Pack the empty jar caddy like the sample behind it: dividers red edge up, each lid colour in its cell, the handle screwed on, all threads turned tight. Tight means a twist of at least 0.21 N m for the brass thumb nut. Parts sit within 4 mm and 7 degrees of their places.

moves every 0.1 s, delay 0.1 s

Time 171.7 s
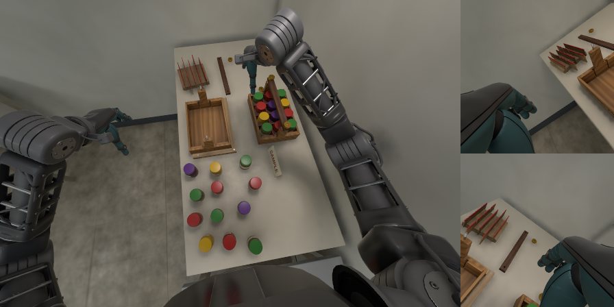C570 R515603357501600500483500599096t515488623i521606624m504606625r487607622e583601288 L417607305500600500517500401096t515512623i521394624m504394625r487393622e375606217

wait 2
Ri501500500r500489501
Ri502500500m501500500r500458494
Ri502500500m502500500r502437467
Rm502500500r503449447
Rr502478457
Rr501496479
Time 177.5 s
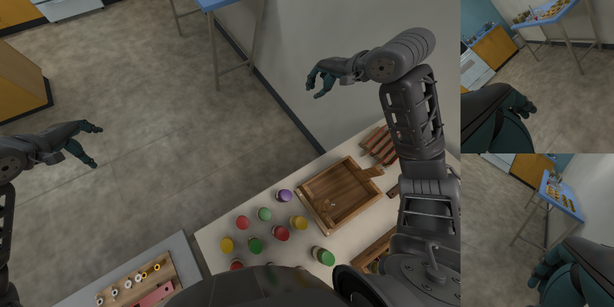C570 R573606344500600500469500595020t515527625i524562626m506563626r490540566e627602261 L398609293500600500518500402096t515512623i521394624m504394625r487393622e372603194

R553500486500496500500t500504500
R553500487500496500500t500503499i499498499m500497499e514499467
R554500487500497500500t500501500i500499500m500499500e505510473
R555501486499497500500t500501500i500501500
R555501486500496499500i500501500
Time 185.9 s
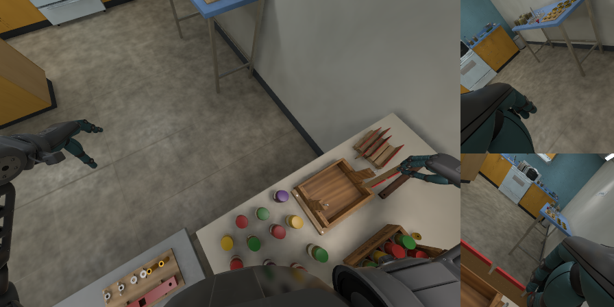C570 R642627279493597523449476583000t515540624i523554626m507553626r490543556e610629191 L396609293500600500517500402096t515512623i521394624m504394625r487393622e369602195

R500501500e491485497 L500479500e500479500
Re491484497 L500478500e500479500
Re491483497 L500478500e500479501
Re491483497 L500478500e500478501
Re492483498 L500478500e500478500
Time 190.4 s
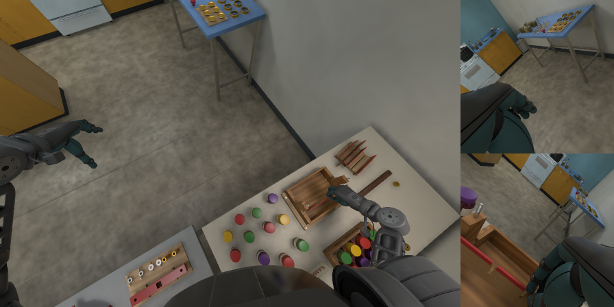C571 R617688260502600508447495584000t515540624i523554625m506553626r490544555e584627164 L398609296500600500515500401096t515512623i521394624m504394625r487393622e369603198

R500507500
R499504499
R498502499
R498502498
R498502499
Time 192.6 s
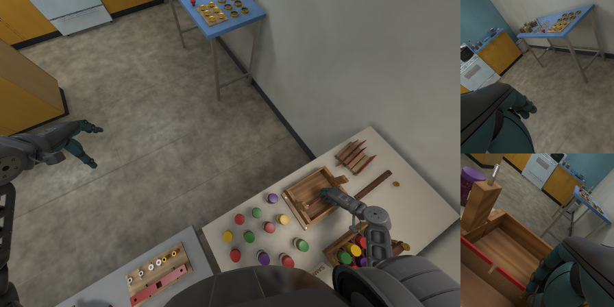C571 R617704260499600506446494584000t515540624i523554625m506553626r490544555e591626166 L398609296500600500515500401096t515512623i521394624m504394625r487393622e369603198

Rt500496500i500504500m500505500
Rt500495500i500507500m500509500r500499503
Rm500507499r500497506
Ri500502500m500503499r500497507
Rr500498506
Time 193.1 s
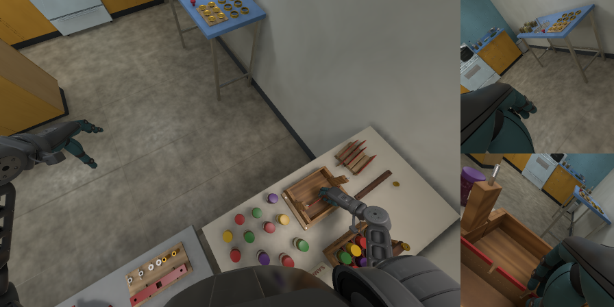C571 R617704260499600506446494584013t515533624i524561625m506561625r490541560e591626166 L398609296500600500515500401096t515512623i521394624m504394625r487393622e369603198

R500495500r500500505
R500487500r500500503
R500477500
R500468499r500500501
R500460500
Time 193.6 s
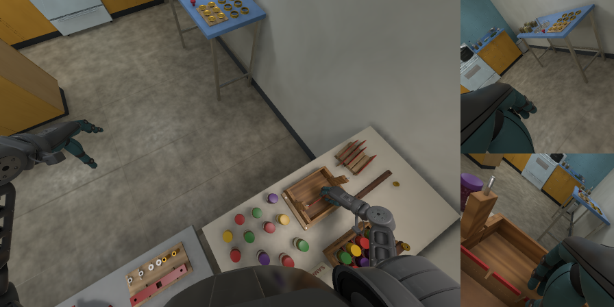C571 R617698260499600506446494584012t515533624i524560625m506561625r490540565e592625165 L398609296500600500515500401096t515512623i521394624m504394625r487393622e369603198

R500455500
R500456500
R500460499
R500467500
R500476500
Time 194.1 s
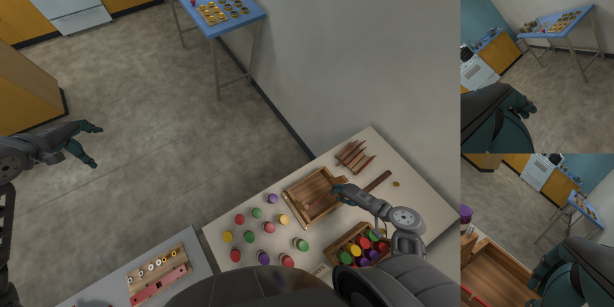C571 R617676260499600506447494584012t515533624i524560625m506561625r490540566e595618159 L398609296500600500515500401096t515512623i521394624m504394625r487393622e369603198

R500486500
hold
hold
hold
hold
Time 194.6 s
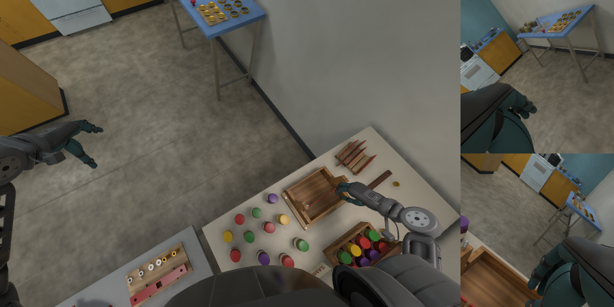C571 R617669260498600506447494584012t515533624i524560625m506561625r490540566e596616158 L398609296500600500515500401096t515512623i521394624m504394625r487393622e369603198

R500498500 L500498500
R500491500e499493501 L500491500e500492500
R500482500e499484501 L500482500e500483500
R500477500e500478500 L500476500e500477501
R500475500e501478500 L500475500e499477502
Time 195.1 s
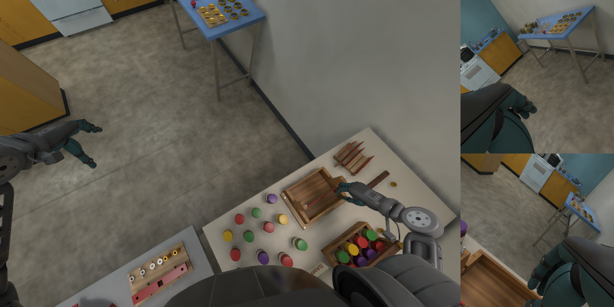C570 R618667262498600506445494583012t515533624i524560625m506561625r490540566e599616159 L398607292500600500517500402096t515512623i521394624m504394625r487393622e371603194

R500476500e501479500 L500477500e499478501
R500481500e500480500 L500481500e500480500
R500488500e499482501 L500488500e502484497
Re499491501
hold
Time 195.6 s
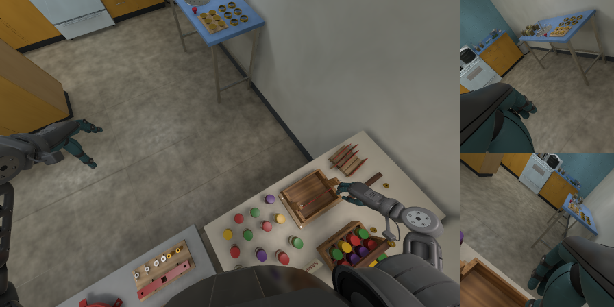C570 R616668266498600506443494582012t515533624i524560625m506561625r490540566e598615163 L396608293500600500519500402096t515512623i521394624m504394625r487393622e371602194

hold
R500499500
hold
B501497498
B505487490
B510472480
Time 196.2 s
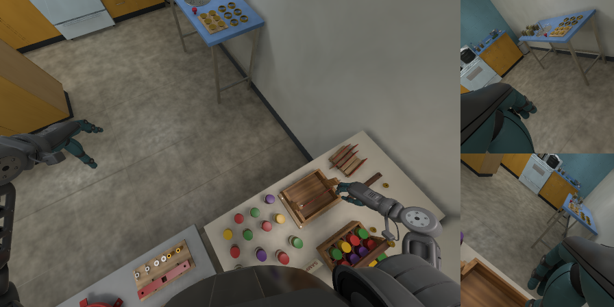C570 R616669266498600506443494582012t515533624i524560625m506561625r490540566e599616163 L396609293500600500519500402096t515512623i521394624m504394625r487393622e371603195

B515458470
B519450463
B521448461
B522452464
B519461470
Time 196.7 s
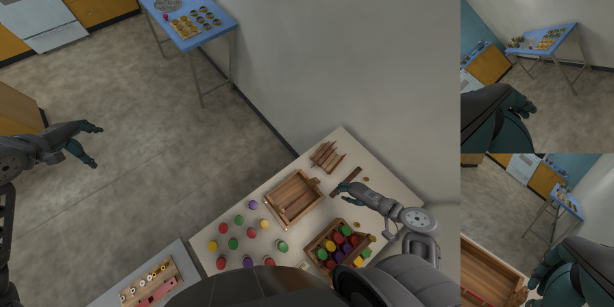C571 R620666265498600506446494584012t515533624i524560625m506561625r490540566e600613163 L401606298500600500516500401096t515512623i521394624m504394625r487393622e373600200

B513474479
R499501497499500500500 B506489490
hold
hold
hold
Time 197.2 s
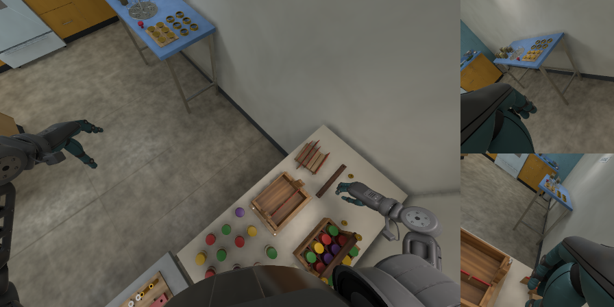C571 R619665259498600506445494583012t515533624i524560625m506561625r490540566e599612157 L399605291500600500517500401096t515512623i521394624m504394625r487393622e372599193

hold
hold
hold
R501500510500499500500
R502500522e508516520
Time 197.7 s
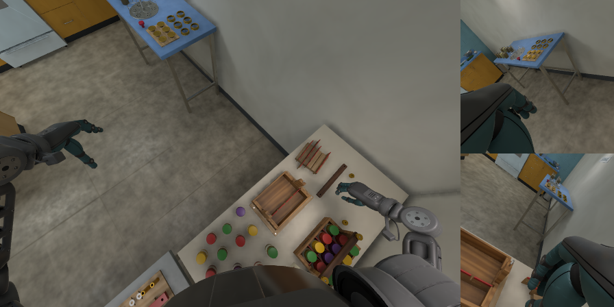C571 R619668264498600506443494582012t515533624i524560625m506561625r490540566e602615161 L399608290500600500519500402096t515512623i521394624m504394625r487393622e374602191

R503500535500498500500e512524533
R503501544499497500500e521521541
R505501550499496499500e529515546
R506503553499495499500
R504506553499495500500
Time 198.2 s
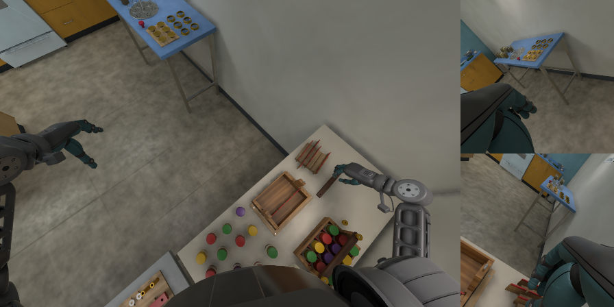C571 R621669286498600504438496579012t515533624i524560625m506561625r490540566e611624179 L399608290500600500519500402096t515512623i521394624m504394625r487393622e374602191

R504508553499495500500
R504512552500495499500
R504516551500495499500
R504521549499495499500
R504526546499495500500
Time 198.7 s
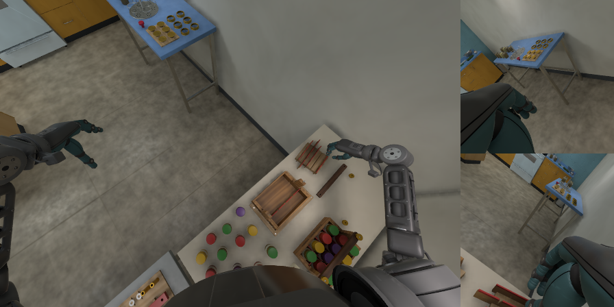C571 R623675313499600502431498572012t515533624i524560625m506561625r490540566e623626207 L399608290500600500519500402096t515512623i521394624m504394625r487393622e374602191

R503534540500495500500
R501540532500496499500
R500544522500496499500
R500543513500496499500
R500534506
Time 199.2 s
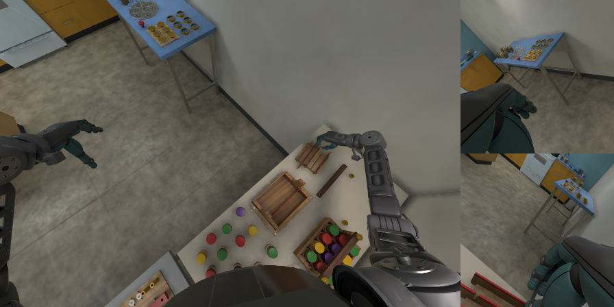C571 R624697331500600500425500566012t515533624i524560625m506561625r490540566e618628235 L399608290500600500519500402096t515512623i521394624m504394625r487393622e374602191

R500523502500499500500
R500512500500499500500
hold
hold
hold
R500510499
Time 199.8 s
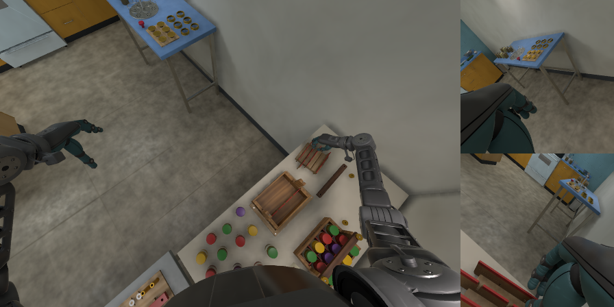C571 R624703331500600500423500564012t515533624i524560625m506561625r490540566e616628239 L399608290500600500519500402096t515512623i521394624m504394625r487393622e374602191

R500520499
R498525499
R499523500
R499521500
R500518500
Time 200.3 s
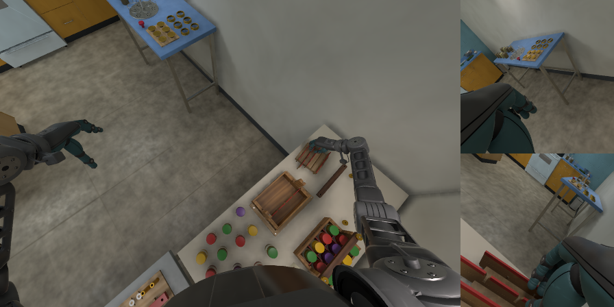C571 R624713331500600500423500564012t515533624i524560625m506561625r490540566e613629243 L399608290500600500519500402096t515512623i521394624m504394625r487393622e374602191

R500510500
hold
Ri500501501
Rm500501501
Rt500505500i500496500m500496501
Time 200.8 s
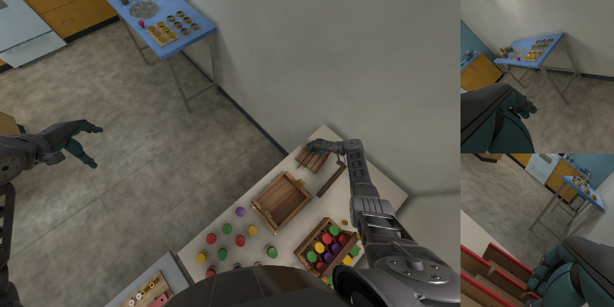C571 R624717331500600501424500564012t515533624i524560625m506560625r490540566e611629246 L399608290500600500519500402096t515512623i521394624m504394625r487393622e374602191

Ri500494500
R500502499t500505500i500494500m500495500
Rt500505500i500494500m500495500
Rt500504500i500494500m500495500
Rt500501499i500498499m500499499
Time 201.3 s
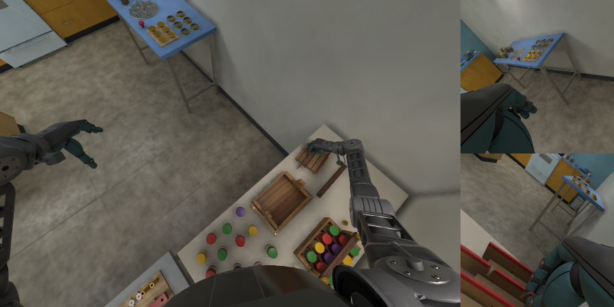C571 R624718331500600500424500564002t515538625i524555626m506555625r490540566e611629246 L399608290500600500519500402096t515512623i521394624m504394625r487393622e374602191

Rt501506497i499497498m500498498r500500499
Rt501512495i498496497m499497497r500500497
R500498500t501514495i498494497m499495497
R501489500t501512496m499495498r500500497
R501479500r500500497
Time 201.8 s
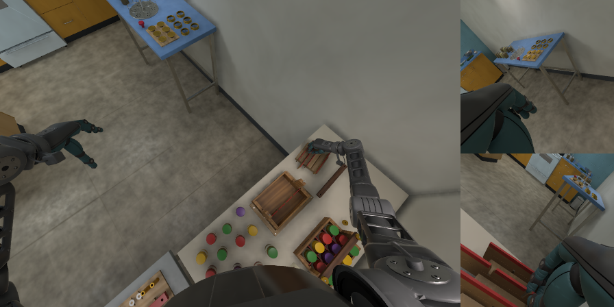C571 R624717331500600500424500564000t515540624i523553625m506554624r490540564e611629246 L399608290500600500519500402096t515512623i521394624m504394625r487393622e374602191

R500466498
R497457495500501500500r500500497
R488456486501502500500
R480460477501502501500r500501497
R472470468501503501500
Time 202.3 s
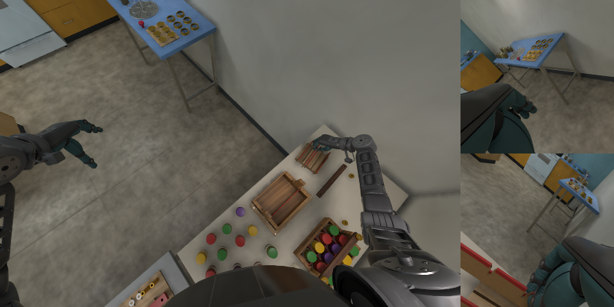C571 R622699329501600501424500566000t515540624i523553625m506554625r490540559e618629232 L399608290500600500519500402096t515512623i521394624m504394625r487393622e374602191

R468478464502503501500
R464486461502503501500r500501498e490505449
R463492461501503501500
R463496461501502501500
R464498461501502501500
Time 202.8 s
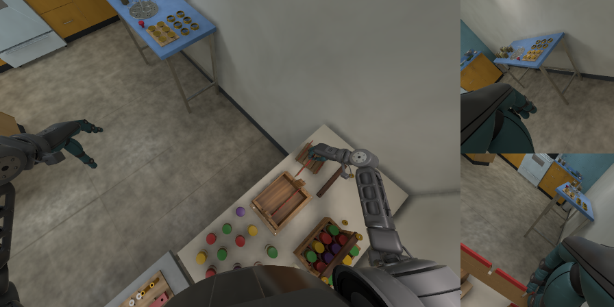C571 R602688307499600504428497570000t515540624i523553625m506554625r490542556e615631200 L399608290500600500519500402096t515512623i521394624m504394625r487393622e374602191

R463500461501502501500
R463501461501502501500
R463501461501502501500
R463501461501502501500
R463503461501502501500e470489460
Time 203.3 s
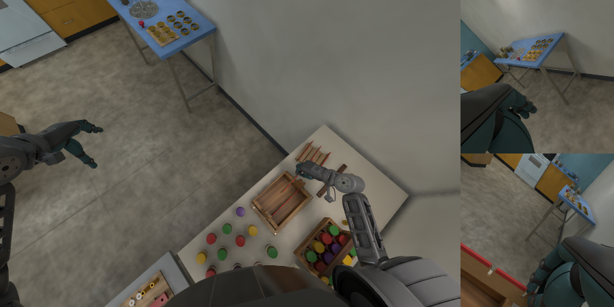C571 R583688286498600506431494572000t515540624i523553625m506554625r490542556e605627177 L399608290500600500519500402096t515512623i521394624m504394625r487393622e374602191

R465507463501502500500e477485464
R471518470501502501500e491484475
R481527479501502501500e495491486
R491528490
R496522497
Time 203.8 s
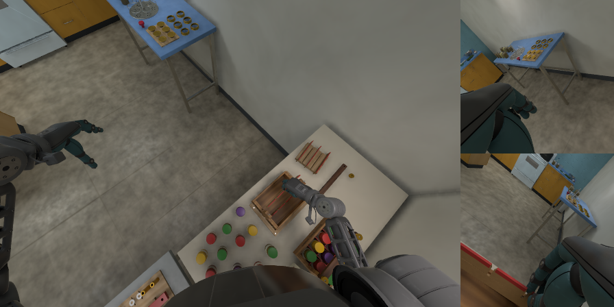C571 R569695271498600509434492575000t515540624i523553625m506554625r490542556e598622166 L399608290500600500519500402096t515512623i521394624m504394625r487393622e374602191

R500511501
hold
R500500500
hold
hold
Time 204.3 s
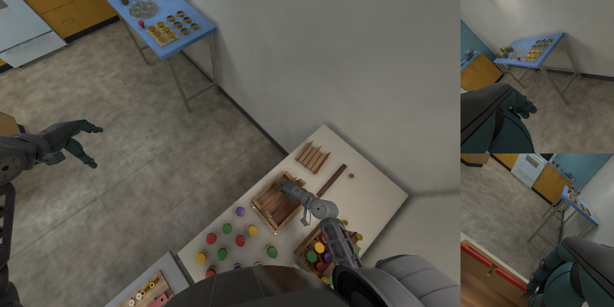C571 R568701270497600509434492575000t515540624i523553625m506554625r490542556e598623167 L399608290500600500519500402096t515512623i521394624m504394625r487393622e374602191

hold
hold
hold
R500502499500501499500
R501504498500501498500e503498499
